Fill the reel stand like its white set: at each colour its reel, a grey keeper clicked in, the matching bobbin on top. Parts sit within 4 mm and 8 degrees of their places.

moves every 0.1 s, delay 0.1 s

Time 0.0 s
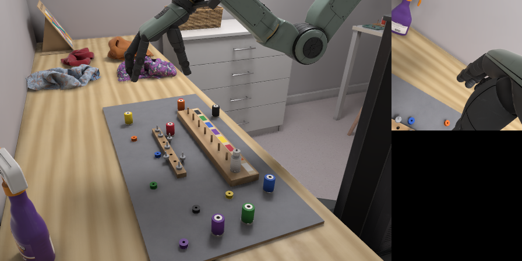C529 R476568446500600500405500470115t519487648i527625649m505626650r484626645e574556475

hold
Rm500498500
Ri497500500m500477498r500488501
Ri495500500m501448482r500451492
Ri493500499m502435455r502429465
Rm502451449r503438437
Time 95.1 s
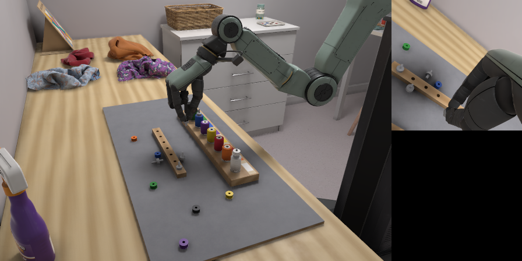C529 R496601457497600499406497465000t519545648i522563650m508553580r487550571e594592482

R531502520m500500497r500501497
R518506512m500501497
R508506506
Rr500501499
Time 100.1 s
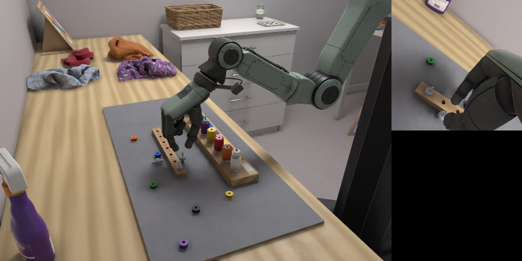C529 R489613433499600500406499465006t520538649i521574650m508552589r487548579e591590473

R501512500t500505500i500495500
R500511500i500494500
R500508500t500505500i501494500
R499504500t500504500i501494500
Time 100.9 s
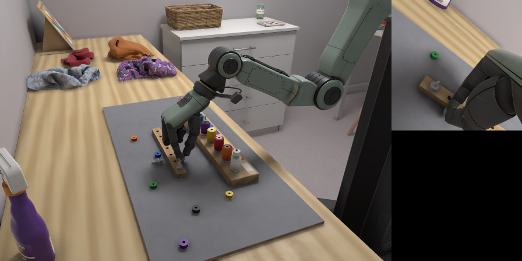C529 R489619433498600500406498465000t520545649i522565651m508552589r487548579e593591474

Rt501509496i502491496m500499496r500500496
R500501500t501513496i501493497
Rt502513496i501495497m500500496r500500496
Rt502512497i500496498m500500496r500500497
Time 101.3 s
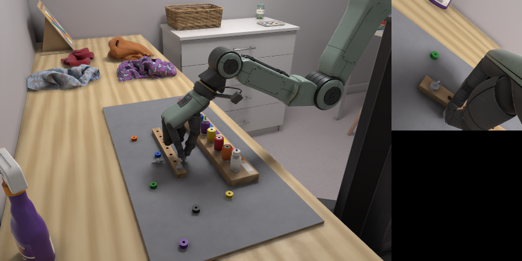C529 R489619433498600500406498465000t519543649i523561650m508551586r487548576e593591474

Ri501496498m500500496r500500497
R500497500i501496498m500500496r500501497
R500490500
R504481504t503512496i500496498m500500496r500501497
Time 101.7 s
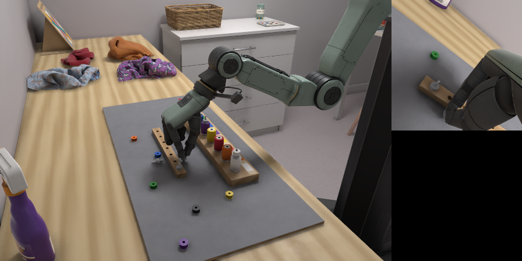C529 R489618433499600500406499465000t519543649i523561650m508552581r487549572e593591474

R511471510
R520469518i500496498m500501497r500501497
R528474526
R533481530
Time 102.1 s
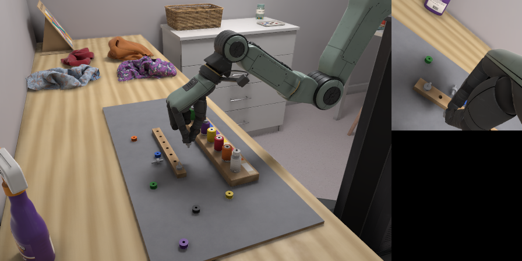C529 R494607437498600500406498465000t519543649i523561650m508552577r487550570e594591475

R533485530t504513496i501496498m500501499r500501499
R527492524
R518501516
R509505508
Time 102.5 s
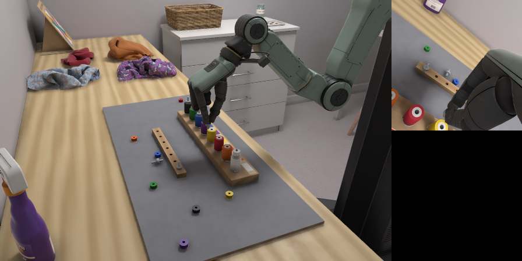C529 R508601450498600499406497465000t520543649i523561650m508554576r486551568e605595481

R503503503
hold
hold
hold
hold
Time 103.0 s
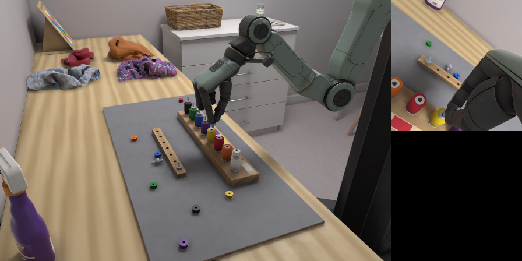C529 R510602451499600500406498465000t520543649i523561650m508554576r486551568e605595481

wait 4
R498500499
R497501499
R498502499
R499502500
